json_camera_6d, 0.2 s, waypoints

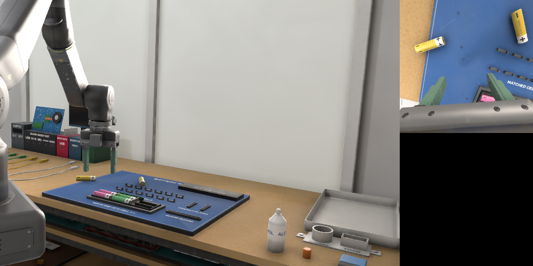R -314 112 1228, -5 99 13, 99 6 -11, 76. Base. Camera 368, 5 -99 -14
{"arm": {"position": [-0.314, 0.112, 1.228], "rotation": [0.114, -0.126, 0.985, 0.992, 0.062, -0.107], "gripper": 0.076}, "base": [0.000, 0.000, 0.000]}

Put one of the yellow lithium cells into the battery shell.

{"arm": {"position": [-0.353, 0.111, 1.273], "rotation": [-0.020, -0.135, 0.991, 0.999, 0.047, 0.026], "gripper": 0.076}, "base": [0.000, 0.000, 0.000]}
